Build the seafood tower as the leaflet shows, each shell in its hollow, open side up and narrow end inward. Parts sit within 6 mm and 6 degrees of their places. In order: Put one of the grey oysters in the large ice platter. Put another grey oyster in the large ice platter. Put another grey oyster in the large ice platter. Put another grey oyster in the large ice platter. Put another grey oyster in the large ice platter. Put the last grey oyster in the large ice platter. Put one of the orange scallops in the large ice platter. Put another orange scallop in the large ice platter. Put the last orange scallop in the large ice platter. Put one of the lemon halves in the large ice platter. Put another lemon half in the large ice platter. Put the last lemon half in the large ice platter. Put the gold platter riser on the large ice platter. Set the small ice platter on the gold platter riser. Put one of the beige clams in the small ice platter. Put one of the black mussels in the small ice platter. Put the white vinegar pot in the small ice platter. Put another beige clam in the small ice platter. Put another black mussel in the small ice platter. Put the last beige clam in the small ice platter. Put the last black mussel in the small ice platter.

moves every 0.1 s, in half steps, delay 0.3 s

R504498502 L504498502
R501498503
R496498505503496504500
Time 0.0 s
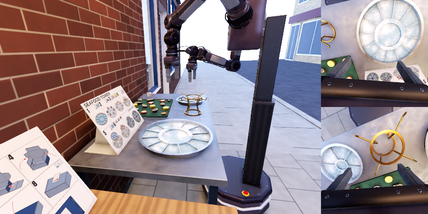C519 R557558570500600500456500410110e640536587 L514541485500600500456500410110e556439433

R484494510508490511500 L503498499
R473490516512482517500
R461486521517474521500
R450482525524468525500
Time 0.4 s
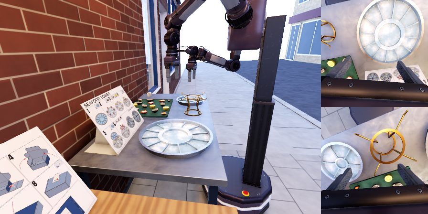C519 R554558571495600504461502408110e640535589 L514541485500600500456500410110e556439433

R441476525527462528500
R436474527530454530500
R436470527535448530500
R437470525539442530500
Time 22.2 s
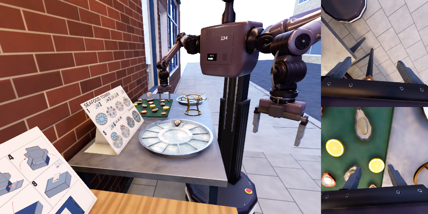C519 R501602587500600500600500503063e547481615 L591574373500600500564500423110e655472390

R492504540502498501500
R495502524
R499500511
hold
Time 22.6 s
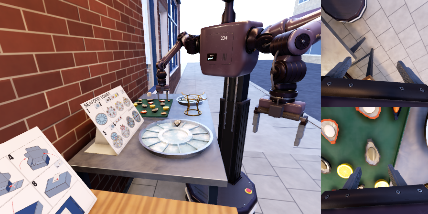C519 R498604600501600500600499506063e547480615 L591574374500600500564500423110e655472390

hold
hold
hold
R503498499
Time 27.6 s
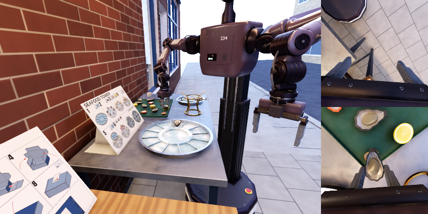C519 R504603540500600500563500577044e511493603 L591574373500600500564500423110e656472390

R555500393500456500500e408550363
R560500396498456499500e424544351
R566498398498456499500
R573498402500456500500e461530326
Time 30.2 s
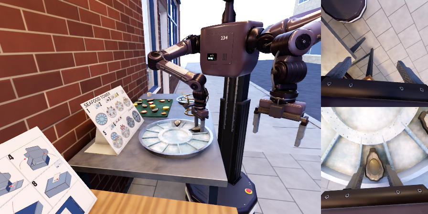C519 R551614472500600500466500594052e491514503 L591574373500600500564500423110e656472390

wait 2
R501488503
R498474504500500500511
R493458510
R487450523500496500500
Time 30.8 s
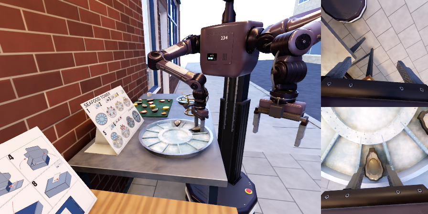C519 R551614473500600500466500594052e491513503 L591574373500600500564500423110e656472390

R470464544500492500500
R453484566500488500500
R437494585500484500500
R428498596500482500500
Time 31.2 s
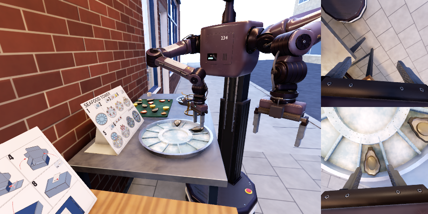C519 R547604477500600500463500593063e486507509 L591574373500600500564500423110e656472390

R426502600500480500500e473466645
R426502600500480500500e490460657
R426500600500482500500e516466671
R428500601500482500500
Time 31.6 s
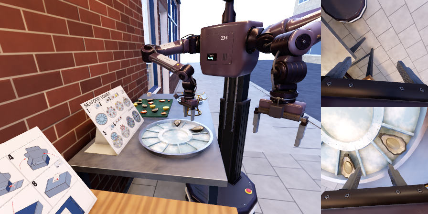C519 R534603495500600500452500588063e478501537 L591574373500600500564500423110e656472390

R428500601500480500500
R430500597500480500500
R430500595500482500500
R433502594502482501500
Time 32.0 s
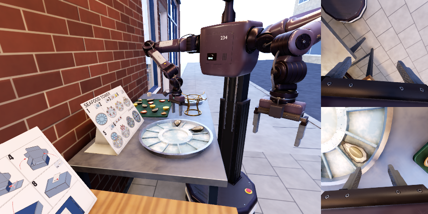C519 R515604519500600500439501579063e487495577 L591574373500600500564500423110e656472390

R429500599502480501500e597500579 Le494498499
R426500600502480501500
R430500597502482501500
R435498586499484502500
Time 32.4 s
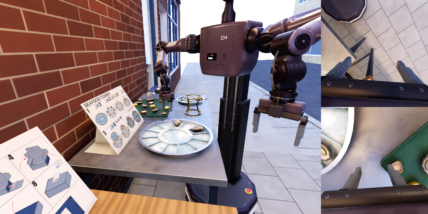C519 R500604540501600499428501569063e511497604 L591574374500600500564500423110e656472390

R447500574499486502500e534498516
R458500560502488501500e519502507
R471498542502492501500
R483498523500496500500
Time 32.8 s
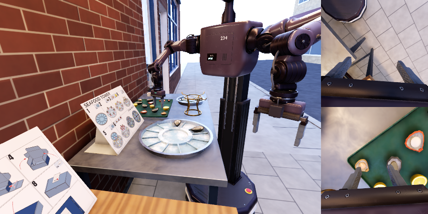C519 R486604557500600500421500561063e523495610 L591574373500600500564500423110e656472390

R492500512500498500500
hold
hold
hold
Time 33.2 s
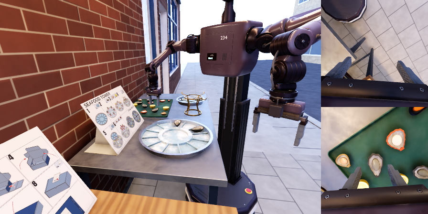C519 R480604565500600500417501556063e524495610 L591574373500600500564500423110e655472390

hold
hold
R503500499
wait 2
R503512499500498500500
R503526499
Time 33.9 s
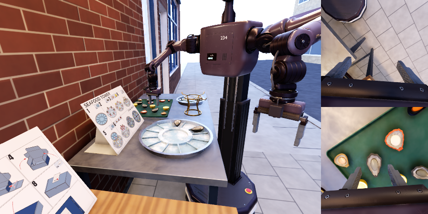C519 R480604565500600500417500556063e524495610 L591574373500600500564500423110e655472390

R503542499502498501500
R503550499
R502542501499498502500
R502526501
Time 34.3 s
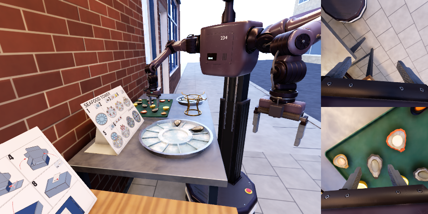C519 R481608565500600500417500556063e520495609 L591574373500600500564500423110e655472390

hold
R504500502
hold
R502500501500500500475
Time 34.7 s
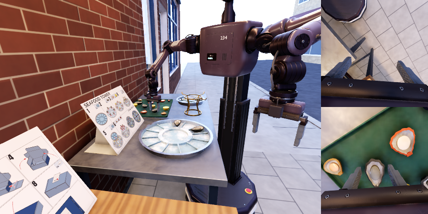C519 R481616565500600500416500555063e516495606 L591574373500600500564500423110e656472390

hold
hold
hold
hold
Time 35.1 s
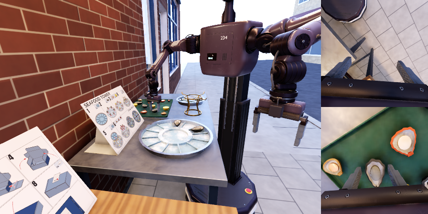C519 R481616565500600500416500555063e516495606 L591574373500600500564500423110e655472390

hold
hold
hold
R502496501
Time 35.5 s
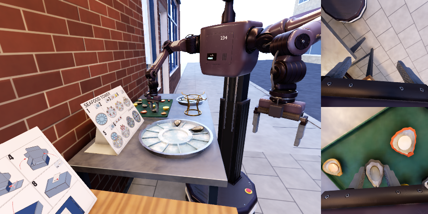C519 R481616565500600500416500555044e516495606 L591574373500600500564500423110e655472390

R502490501
R502482501
R500468500
R503454499
R502452501
R502458501
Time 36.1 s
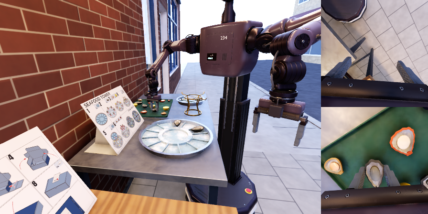C519 R481614565500600500416500555044e519495608 L591574373500600500564500423110e655472390

R501470498
R500482500
hold
R502496501
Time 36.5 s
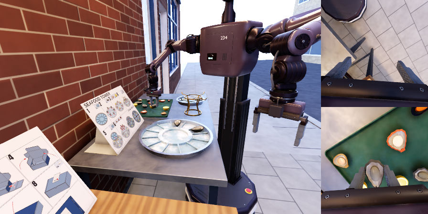C519 R481604565499600500416500555044e524494610 L591574374500600500564500423110e655472390

hold
hold
R502500490500502500500
R502500477500504500500
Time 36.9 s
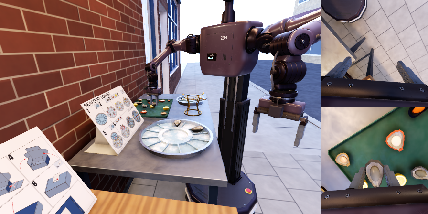C519 R481603565500600500416500555044e524493610 L591574373500600500564500423110e655472390

R500498453500506500500
R498498430500510500500
R498498406500516500500
R500498389500518500500
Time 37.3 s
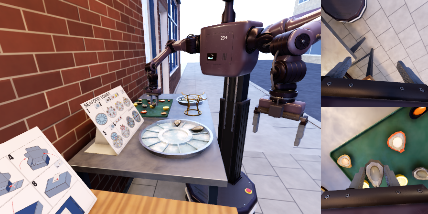C519 R481603561500600500417500556044e520494609 L591574374500600500564500423110e655472390

R498498382500518500500
R498498382500518500500
R498498382500520500500
R498498382497520501500e426504399
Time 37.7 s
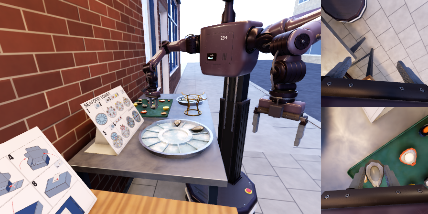C519 R480603536500600500426500567044e502496596 L591574373500600500564500423110e655472390

R498498384497520501500e438506393
R498498384500520500500e447510388
R500500383500518500500e457512385
R498498382499518502500
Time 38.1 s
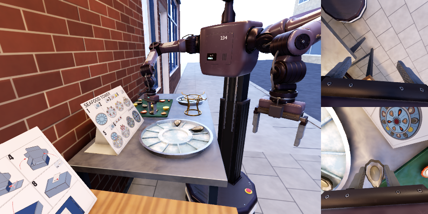C519 R479603513500600500435500576044e486498574 L591574373500600500564500423110e656472390

R498498384500520500500
R498498384500520500500
R498496384499518502500
R499498386497518501500
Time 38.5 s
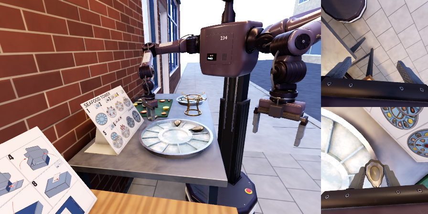C519 R479603486500600500447500585044e478501549 L591574373500600500564500423110e656472390

R500498398498518499500
R498500411500514500500
R499510433499510502500
R498524457499508502500
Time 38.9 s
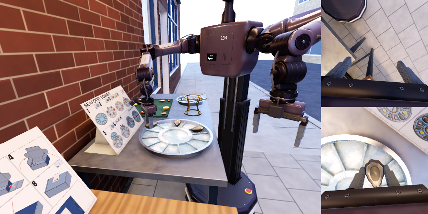C519 R478603460501600500460500592044e480504525 L591574373500600500564500423110e656472390

R498538481
R499544497
R500536504
R501522503497500501510
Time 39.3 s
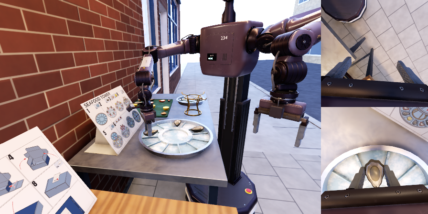C519 R478607446500600501468499595044e485508513 L591574373500600500564500423110e656472390

R501508503500500500508
R501502503500500500500
R501500503
hold
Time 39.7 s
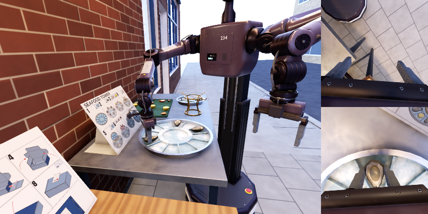C519 R478614446500600500468500595044e486511512 L591574373500600500564500423110e656472390

hold
hold
hold
hold
hold
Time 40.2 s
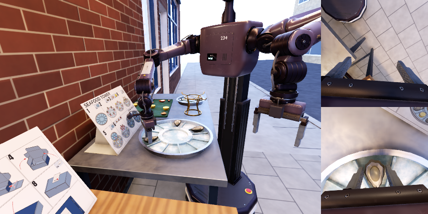C519 R478614446500600500468500595052e486511512 L591574373500600500564500423110e656472390

R500498504
hold
R500498504
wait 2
R501486503
R500472504500500500511
R498458513e490472511
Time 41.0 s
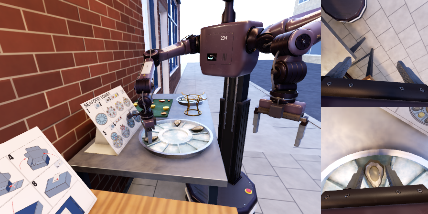C519 R478614446500600500468500595052e485511512 L591574373500600500564500423110e656472390

R499450526
R497462552
R495482580
R493494603
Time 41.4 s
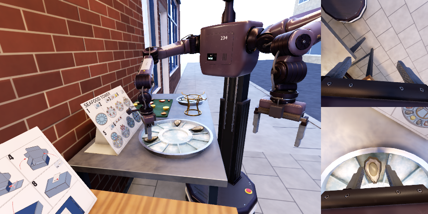C519 R477606449500600500468500595060e483506516 L591574373500600500564500423110e656472390

R493498618
R494500625
R494500624
R494500621
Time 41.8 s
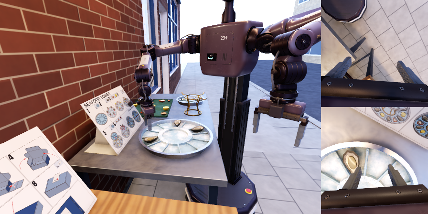C519 R476603473500600500468500595063e478503537 L591574373500600500564500423110e656472390

R493500623
R493500623
R493500623
R493500623
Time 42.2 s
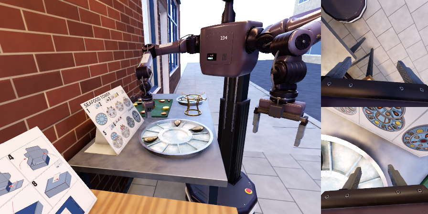C519 R474603497500600500468500595063e481501563 L591574373500600500564500423110e656472390

R493500623
R494500621
R495498622
R494498621500502500500
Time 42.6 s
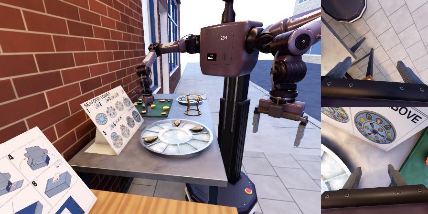C519 R472604524500600500468500595063e493498586 L591574373500600500564500423110e656472390

R492500620
R494500621e567492550 Le496500498
R494498621e566496542
R494498621
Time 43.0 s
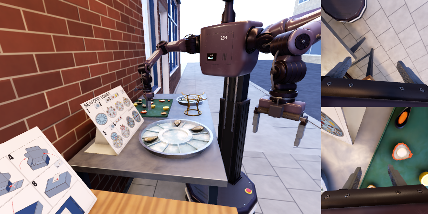C519 R470604554500600500468500595063e508495601 L591574374500600500564500423110e656472390

R495500622
R494500621
R494498621e530494512
R494498621e523496508
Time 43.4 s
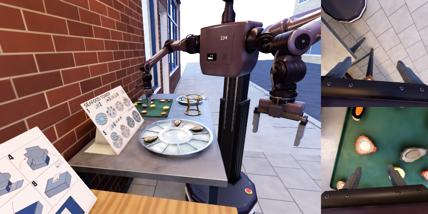C519 R469604578500600500468500595063e522493609 L591574374500600500564500423110e656472390

R494498621e510498502
R494498621e502496501
R494498619e489498495
R495500613e483502494
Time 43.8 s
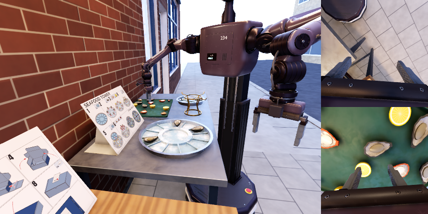C519 R466603608500600500468500595063e527491612 L591574374500600500564500423110e656472390

R495498604
R496498587
R498498565
R497498543
